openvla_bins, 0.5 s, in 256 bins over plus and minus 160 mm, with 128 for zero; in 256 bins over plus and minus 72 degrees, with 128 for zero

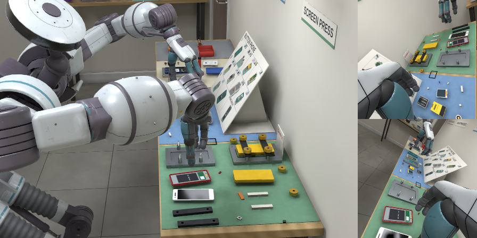R 45 89 1338, 3 89 45, 22 -44 87, 70, tips 21 13 153, 30 103 155, 6 104 155. L 16 -144 1784, 2 89 45, -74 -29 61, 72, tips 21 -12 153, 30 -105 155, 6 -104 154. Camera 838, -2 -89 -45

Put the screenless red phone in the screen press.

119 157 204 127 94 111 154 128 126 128 128 129 128 128 129 128 128 128 129 128 128 128 149 128 127 128 128 128 128 128 129 128
